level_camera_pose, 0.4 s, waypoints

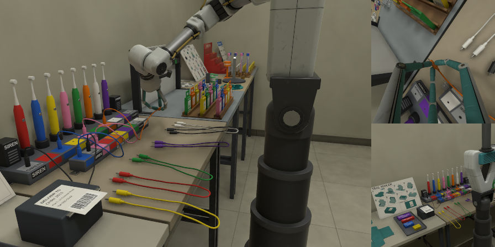R -119 323 1224, 13 79 60, -17 61 -77, 9, tips 0 -10 198, 11 5 199, -10 4 199. Base. Camera 391, 0 31 95, 100 1 0
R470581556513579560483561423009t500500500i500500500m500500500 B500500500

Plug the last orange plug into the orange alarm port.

R469580550493578562508562422000i492499498m508499498
